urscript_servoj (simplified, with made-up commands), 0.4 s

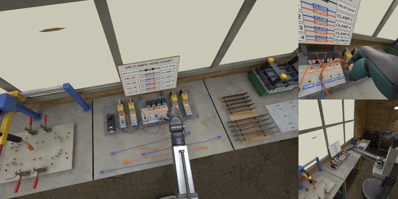R joints 7 96 194 -8 -48 40, 874 -89 190, 32 23 -92, 78 -61 12, 0, tips 12 40 122, 16 62 122, 7 32 70, -8 28 64, -17 31 56. Torso joints 633. Base. Camera 493 103 1165, 47 -7 -88, -19 -98 -2
servoj([0.1165, 1.6783, 0.194, -0.1393, -0.8404, 0.7062])
rq_move(255)
set_thumb([0.012, 0.040, 0.122])
set_index([0.016, 0.062, 0.122])
set_middle([0.007, 0.032, 0.070])
set_ring([-0.008, 0.028, 0.064])
set_little([-0.017, 0.031, 0.056])
set_torso([0.633])
set_base([0.000, 0.000, 0.0000])

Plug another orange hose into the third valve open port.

servoj([0.0908, 1.6394, 0.259, -0.0767, -0.7452, 0.9138])
set_thumb([0.016, 0.059, 0.113])
set_index([0.019, 0.043, 0.116])
set_middle([0.007, 0.033, 0.070])
set_ring([-0.008, 0.028, 0.063])
set_little([-0.016, 0.031, 0.057])
